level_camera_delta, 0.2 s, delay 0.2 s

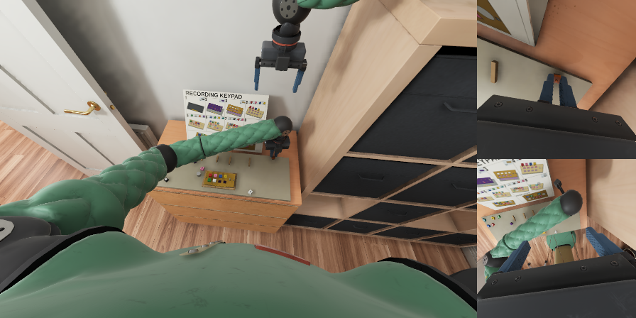R 117 343 493, 0 100 0, 100 0 -10, 110. L 181 756 517, 0 100 0, 100 0 6, 13. Camera 803, 0 84 54, 100 0 0

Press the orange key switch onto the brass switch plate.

R500500500500500500500 L499507499500498500487
